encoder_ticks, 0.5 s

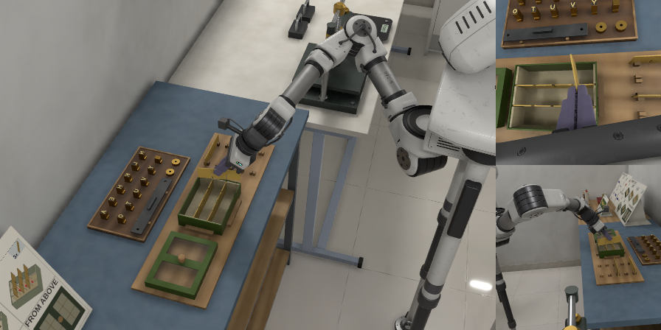R joints 45 120 -94 124 -105 56 75, 746 158 110, 58 16 -80, 27 -96 0, 1. Torso joints 556. Camera 212 1261 1314, 27 -67 -70, -93 -38 0
2565,3409,978,3455,858,2680,2904,1,556

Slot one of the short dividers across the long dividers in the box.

2474,3313,984,3426,775,2855,3045,0,556
